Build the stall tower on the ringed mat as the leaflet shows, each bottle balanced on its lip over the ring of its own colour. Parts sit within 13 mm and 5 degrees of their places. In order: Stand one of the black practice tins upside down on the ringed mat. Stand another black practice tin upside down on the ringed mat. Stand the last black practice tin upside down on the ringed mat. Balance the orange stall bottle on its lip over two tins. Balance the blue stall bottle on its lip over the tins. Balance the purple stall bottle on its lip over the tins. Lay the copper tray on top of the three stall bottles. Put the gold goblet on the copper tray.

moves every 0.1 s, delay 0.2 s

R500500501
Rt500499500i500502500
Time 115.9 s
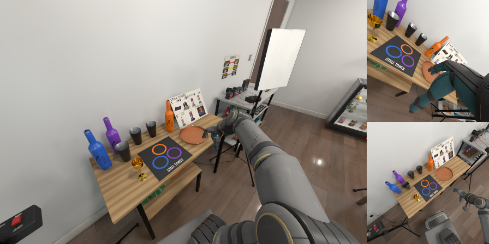C534 R531606360499600500453500589080t513490603i518589604m503590605e537556260

Rt500493497i500508496m500505498
Rt499487493i500515491m500512493
Rt500483489i500517489m500514491
Rt499486489i500516488m500513490
Rt499491492i500509492m500511491
Ri500506493
Rt501498498i500503497
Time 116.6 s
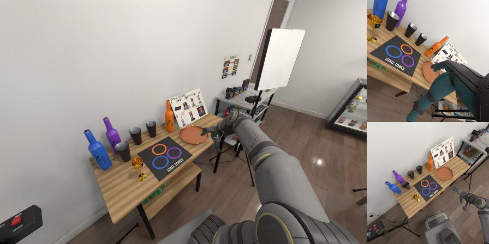C534 R531606360499600500453500589080t512473594i518605596m503603597e537556260

Ri500502498
B504498504
B515495515
B530490530
B544486543
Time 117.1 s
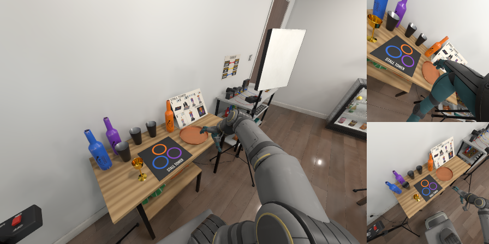C534 R531605360499600500453499588080t513469589i518610590m503611591e537556261

B553483552
B556483555
B554484554
B547486547
B535488536
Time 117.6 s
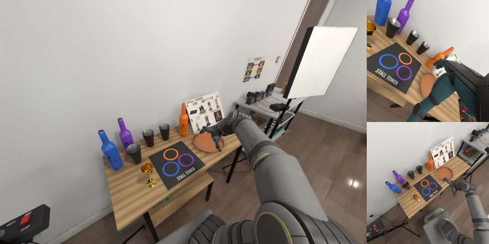C534 R530606363499600500451500587080t513469589i518610590m503611591e539556264

B521493522
hold
hold
hold
hold
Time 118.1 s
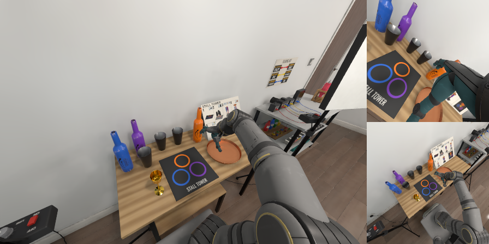C534 R532602358499600500453500588080t513469589i518610590m503611591e538553258

hold
hold
R489504507501507504500t500502502i500497503m500498502
R477509515503515508500t500507506i500491507m500492506
R465515522505523512500t500511509i500487510m500488509
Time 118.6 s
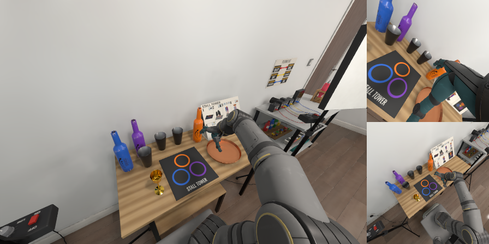C534 R538605358499600500454500589080t513469589i518610590m503611591e544555259

R459518526506527514500t500510507i500488508m500488508
R455521528507529516500t500507504i500493504m500496503
R452523530508529518500t500504502i500496502m500496503
R451527531510528520500t500503502i500499500m500500501
R450530531511527522500t500502501i500493503m500496502
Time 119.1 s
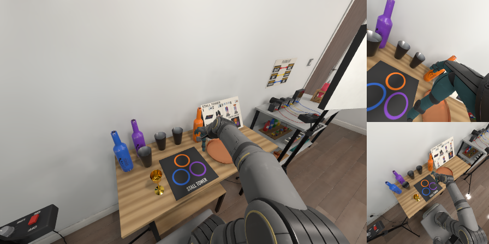C534 R525610366485599508483489598080t513480598i518597600m503598600e539554260

R450533532512525525500t500495497i500500501m500498501
R452536531513522527500t500499500i500501500
R455539531513519528500t500508503i500497501m500497501
R457540529513515529500t500523506i500486503m500492501
R459540527514512530500t500501500i500502499m500501500
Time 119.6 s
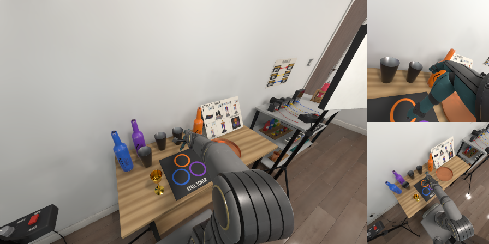C534 R504622380463587532526477594080t513480599i518594602m503595602e529552272

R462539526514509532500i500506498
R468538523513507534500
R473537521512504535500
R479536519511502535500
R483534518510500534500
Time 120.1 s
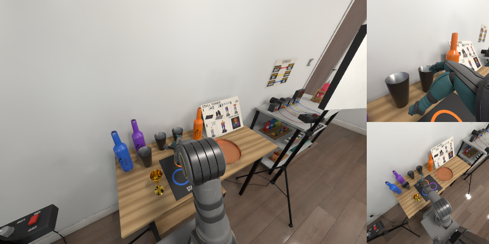C534 R487637392439558555552477582080t513485601i518594601m503595602e515558297

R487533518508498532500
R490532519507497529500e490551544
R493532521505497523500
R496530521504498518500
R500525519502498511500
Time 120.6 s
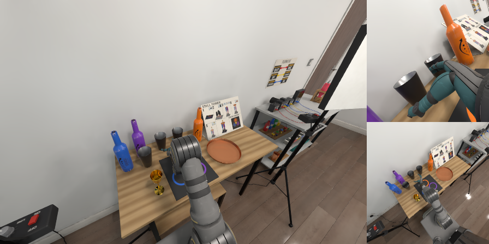C534 R479650401422516560560493580080t513484600i518595601m503596602e507576319

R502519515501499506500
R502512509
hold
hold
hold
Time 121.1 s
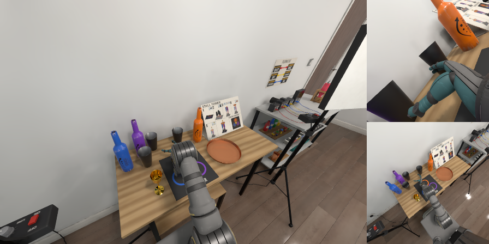C534 R479659408419500558558500581080t513484600i518595601m503596602e507591328

hold
R496492502500495499500
R491485503500490499500
R482478507500483498500
R474475509499478498500
R466473514499476499500
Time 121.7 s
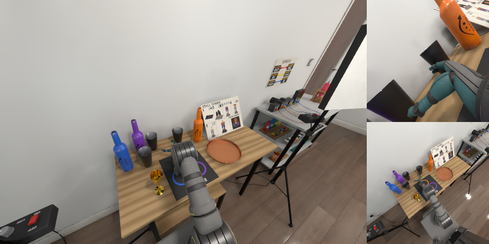C534 R477658408416501554554500584080t513484600i518595601m503596602e507590328

R464474516500476501500
R469480517500478502500
R478488515500480502500
R487495513500485501500
R493498511500489501500
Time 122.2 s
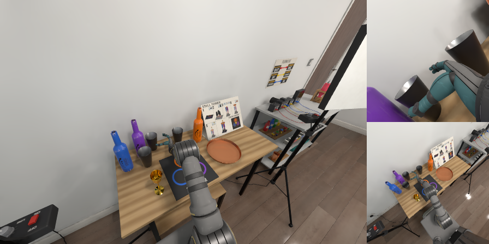C534 R464648413403501525525500597080t513484600i518595601m503596602e509589328

R497500507
R498500503500497500500
R499500501
hold
hold
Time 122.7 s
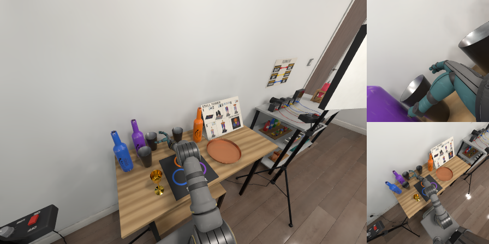C534 R460647416400500510510500600080t513484600i518595601m503596602e510594331

hold
R497511500
R493523501
R487533501
R482534502
R479528502
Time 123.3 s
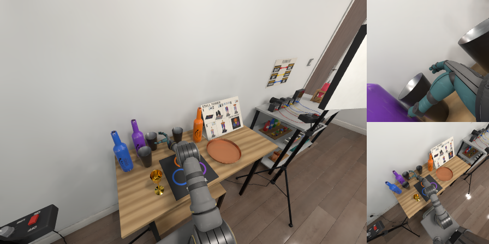C534 R459650416400500510510500600080t513484600i518595601m503596602e510597332

R478521502
R479513502
R482508502
R488503501
hold
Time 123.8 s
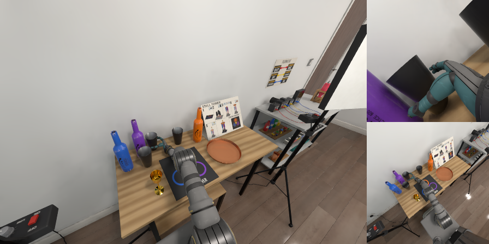C534 R450661417400500509509500600080t513484600i518595601m503596602e507608333

hold
hold
Rt500502501i500497502m500497502
Rt500504503i500495503m500494503
Ri500494503
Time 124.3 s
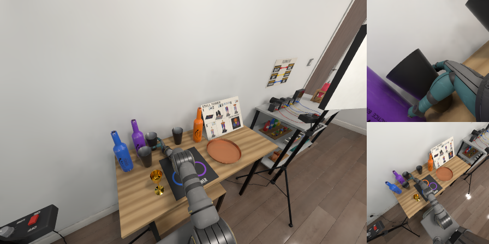C534 R447662417400500509509500600080t513484600i518595601m503596602e506610333

Rt500505503i500493503m500494502
Rt500507503i500494502m500495501
Rm500495500
Ri500495500m500496500
Rt500505501i500496500m500496500
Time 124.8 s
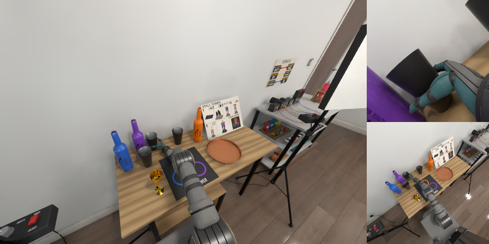C534 R447662417400500510510500600080t513491604i518586605m503587606e506610333

Rt500499500i500496500m500495500
Rm500495500
Ri500501500m500495500
Ri500501500m500495500
Rm500495500
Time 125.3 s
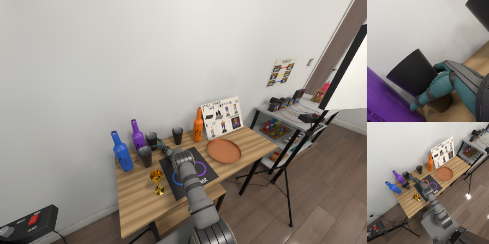C534 R447662417400500510510500600076t513492604i517581605m503580605e506610333

Rm500495500
Rt500510502i500495501m500498500
Rt501528503i500484501m500493499
Rt502543500i500474500m500488498
Rt502543497i499473498m500483497
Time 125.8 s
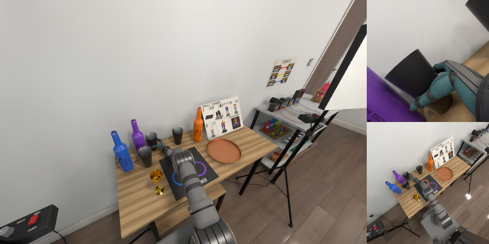C534 R447662417400500509509500600071t513495605i517580606m503576605e506610333

R501498500t502541495i499472498m500481497
R501492500
R500485500
R500476500i500472497e497481496
R500472500
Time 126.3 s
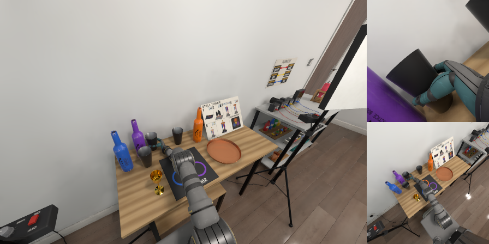C534 R448661417400500510510500600063t512501605i517578606m503576605e506609333

R500472500
R500476500
R500484500
hold
hold
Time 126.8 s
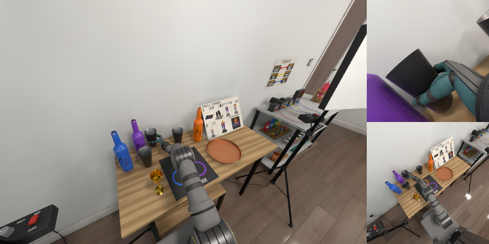C534 R447651417400500510510500600063t512500605i517577606m503575605e505601331

hold
hold
R510491495502499496500
R522483489504497492500
R537475482507495487500
R547474477509492483500
